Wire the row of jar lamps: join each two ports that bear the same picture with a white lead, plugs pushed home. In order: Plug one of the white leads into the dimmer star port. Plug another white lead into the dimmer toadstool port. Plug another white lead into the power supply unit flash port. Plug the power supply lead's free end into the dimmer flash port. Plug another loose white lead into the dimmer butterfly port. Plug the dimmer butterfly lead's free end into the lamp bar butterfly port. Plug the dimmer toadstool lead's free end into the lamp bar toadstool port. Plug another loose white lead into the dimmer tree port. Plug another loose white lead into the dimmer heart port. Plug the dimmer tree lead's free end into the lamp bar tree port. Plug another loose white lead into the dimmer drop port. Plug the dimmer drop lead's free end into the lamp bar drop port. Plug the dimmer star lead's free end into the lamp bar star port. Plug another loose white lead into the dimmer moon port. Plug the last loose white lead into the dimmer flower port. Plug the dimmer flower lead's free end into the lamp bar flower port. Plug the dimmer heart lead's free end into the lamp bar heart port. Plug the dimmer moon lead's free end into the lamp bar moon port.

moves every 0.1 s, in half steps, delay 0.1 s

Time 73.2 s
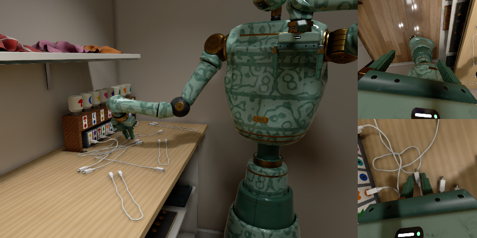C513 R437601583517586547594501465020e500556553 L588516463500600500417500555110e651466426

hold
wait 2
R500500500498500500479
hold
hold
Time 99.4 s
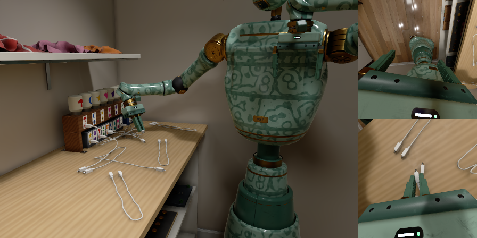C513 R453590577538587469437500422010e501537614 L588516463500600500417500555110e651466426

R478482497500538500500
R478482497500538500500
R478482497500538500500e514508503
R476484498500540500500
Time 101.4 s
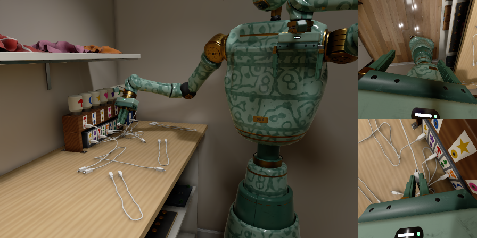C513 R426581575471586458418500557010e512545615 L588516463500600500417500555110e651466426

R481508504500538502500e509518482
R481508502500538500500
R481510502500538500500
R479512503500540500500
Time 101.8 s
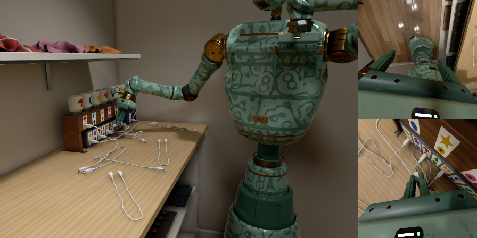C513 R422583576461586467435500576010e513548612 L588516463500600500417500555110e651466426

R480512505500540500500
R483512504500538502500
R487514503500538502500
R491514502500538500500
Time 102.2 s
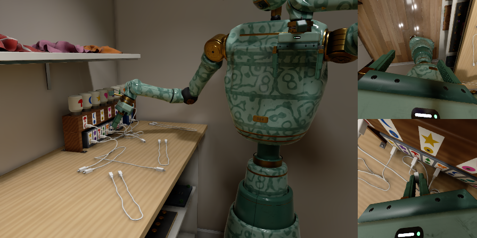C513 R418586576453585479460500591010e513550608 L588516463500600500417500555110e651466426

R493514502500540500500
R496512501500540500500
R496512501500538500500
R491524504500538500500
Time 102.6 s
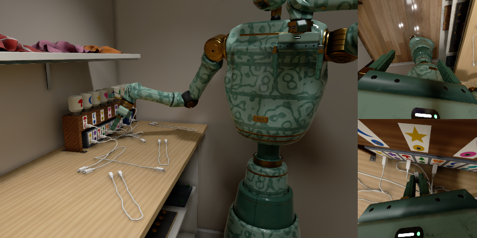C513 R416588577449586493488501599010e513554602 L588516463500600500417500555110e651466426

R484536506500540500500
R486530507502538500500
R493516504502534500500
R497504503500522500500
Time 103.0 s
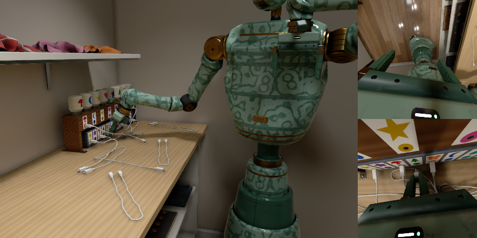C513 R413595578449586510520500598010e511558591 L588516463500600500417500555110e651466426

hold
hold
hold
hold
R494502501
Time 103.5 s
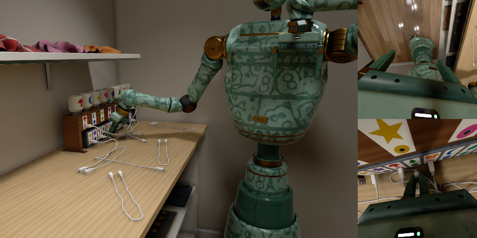C513 R413595578450586512523501597010e510558590 L588516463500600500417500555110e651466426

R487504501
R485502503
R485500504
R485498504
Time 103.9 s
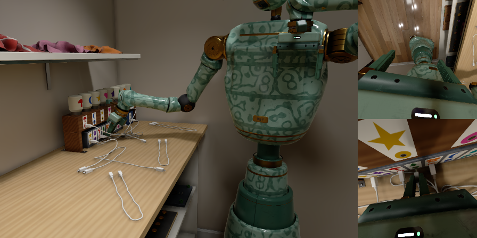C513 R410596579450586512523500597010e508557590 L588516463500600500417500555110e651466426

R483498504
R476500506501500504500
R471500507
R469500507
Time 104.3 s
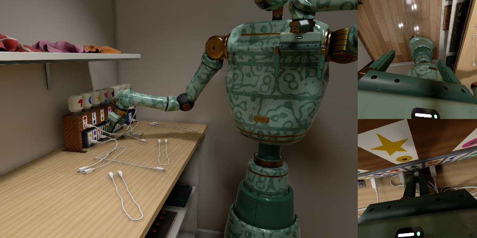C513 R410595579451587511523500597010e506556589 L589516463499600500417499555110e651466426

R471500507
R480500505
R487500503500500508500
R489500503501500506500
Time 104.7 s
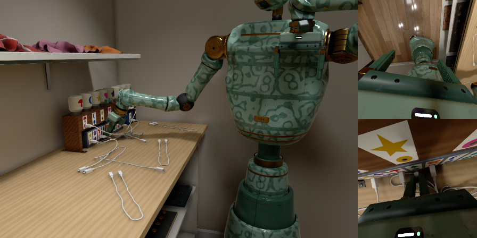C513 R410596579451587511523500597010e507557590 L589516463500600500417500555110e651466426

hold
hold
R487500503503500513500
R487502503505500522500
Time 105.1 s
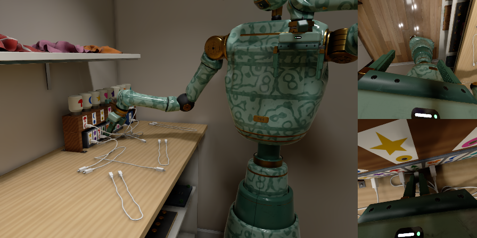C513 R410596579450586511523500597010e507557590 L589516463500600500417500555110e651466426

R486502505506500526500
R485502504504500526500
R483500504502500517500
R480498505
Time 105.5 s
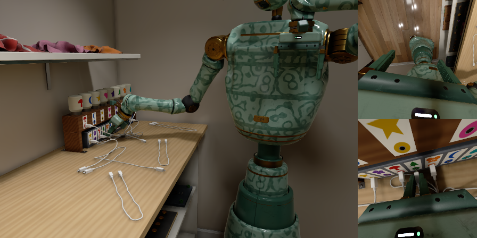C513 R410596579438577514523501597010e513559592 L589516463500600500417500555110e651466426

R473498508501500504500
R469498509502500507500
R467498508
R469498509
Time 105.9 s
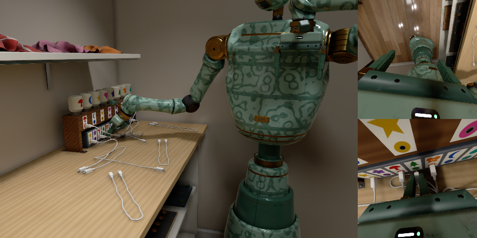C513 R410596579438577514522500597010e513559592 L589516463499600500417499555110e651466426

R478498507
R486498505501502506500
hold
R486498505
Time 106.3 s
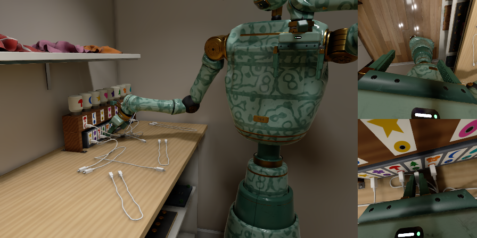C513 R410597579438577515523500597010e513559592 L588516463500600500417500555110e651466426

R486498505
hold
R489498503
R498498501
R506496499499500504500
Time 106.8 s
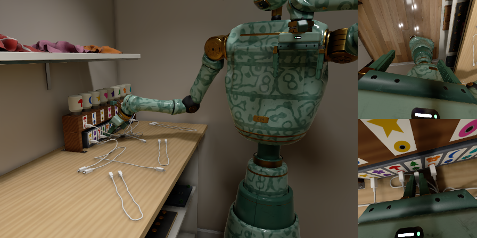C513 R410597579437576515523500597010e514559592 L588516463500600500417500555110e651466426

R511496498
R511496498
hold
hold
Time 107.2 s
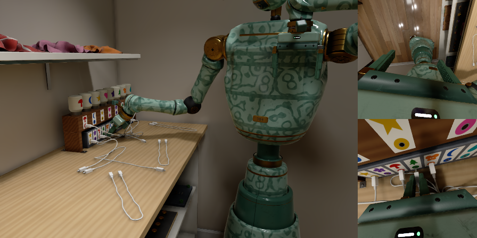C513 R412596578436575514523501597010e516560592 L588516463500600500417500555110e651466426

hold
R498498501500500498500
R495498503
R491498504500498498500
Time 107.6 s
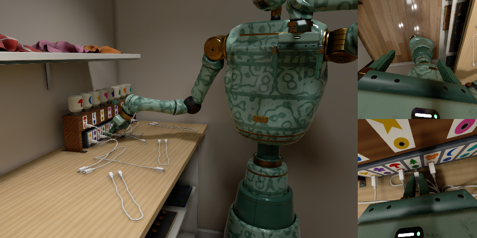C513 R412596578436576515523501597010e516560592 L588516463500600500417500555110e651466426

R487500503
R485498503500500500500
R485500504
R478500505
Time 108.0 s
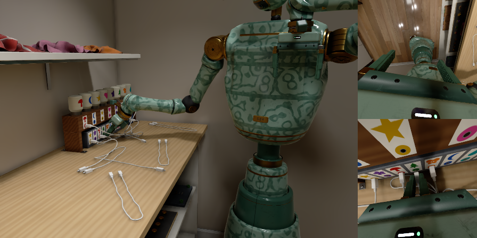C513 R410596579437577514523500597010e513559592 L588516463500600500417500555110e651466426

R476500506
R476500505501500504500
R485500504
R494500501
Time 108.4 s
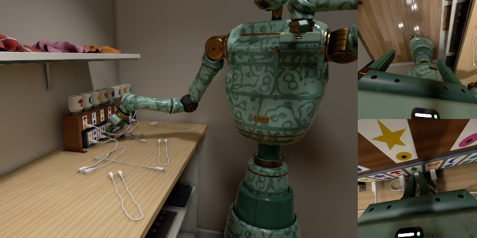C513 R408595579438577515523500597010e511558591 L589516463500600500417500555110e651466426

R502500500499500504500
R504500499
hold
hold
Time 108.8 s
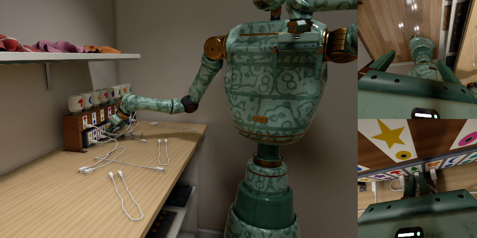C513 R408596579437576514523501597010e512559592 L588516463500600500417500555110e651466426

hold
R502500500500500498510
hold
hold
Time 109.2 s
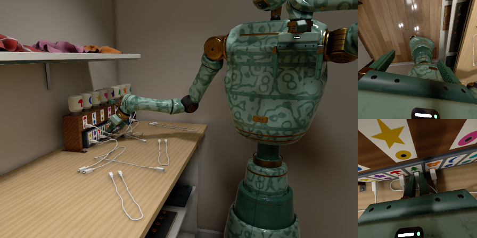C513 R408596579437576515523500597020e512559592 L588516463500600500417500555110e651466426

hold
R502496499
R513476497500500502500
R523456497
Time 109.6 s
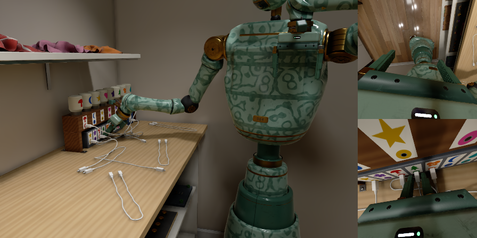C513 R409595579437576515523500597020e512559592 L588516463500600500417500555110e651466426

R533454510
R535462527500502498500
R535468543499504496500
R535472552499506496500
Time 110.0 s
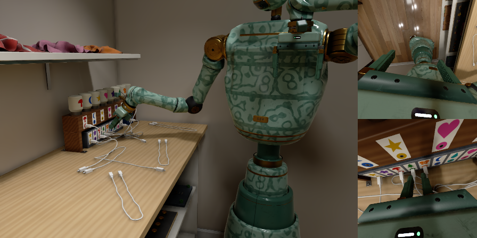C513 R416586582437576515524501597020e517560593 L588516463500600500417500555110e651466426

R537476558499506496500e526498529
R538478563499506496500e527496531
R539480567499508496500e530496530
R540480572499508496500
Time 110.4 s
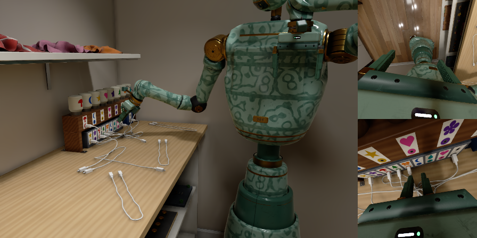C513 R424581595440578517528501596020e523560599 L588516463500600500417500555110e651466426

R542480574499508496500
R545480577499506496500
R549482578499506496500
R550480580499508496500
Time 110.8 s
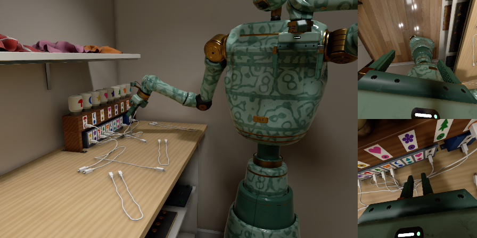C513 R433576611444580519533501595020e531558605 L588516463500600500417500555110e651466426

R554482583499508496500
R556484584499506496500
R559488586499506496500
R559492586499508498500
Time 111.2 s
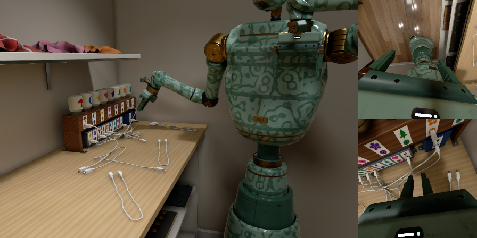C513 R447572632448583521538501593020e542554614 L588516463500600500417500555110e651466426

R560500585499510498500
R556508582499508496500
R547522577499508496500
R535538568499510496500
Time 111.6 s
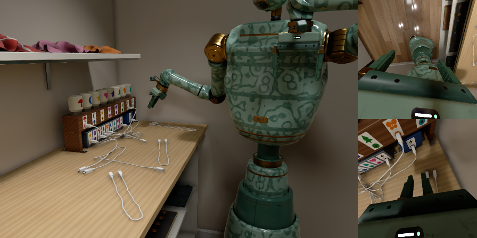C513 R458574649451584523543501590020e551551617 L588516463500600500417500555110e651466426

R513558546499508496500
R496572526499506496500
R484572500
R478562482499502498500
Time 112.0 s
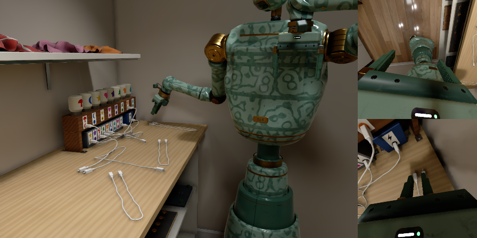C513 R459587656454586524547501588020e551552616 L588516463500600500417500555110e651466426

R483536484e480514481
hold
hold
R500500500
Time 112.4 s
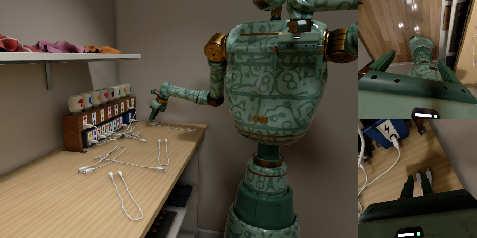C513 R456593654455586524548501588020e548554613 L588516463500600500417500555110e651466426

R500502500
R500514498500498498500
R502526499500496498500
R500528500
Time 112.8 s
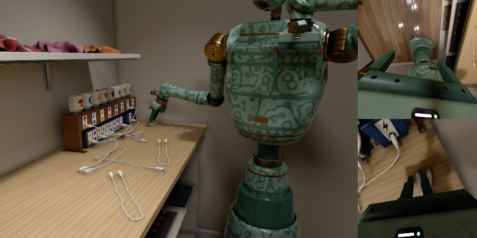C513 R457596654455586523547500588020e547555612 L588516463500600500417500555110e651466426

R500524500
R500518500
R502512500
R500506500
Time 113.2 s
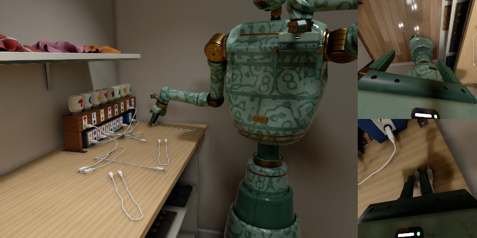C513 R457600654455586523546500589020e547555612 L588516463500600500417500555110e651466426

hold
hold
hold
R500498500500500500479
hold
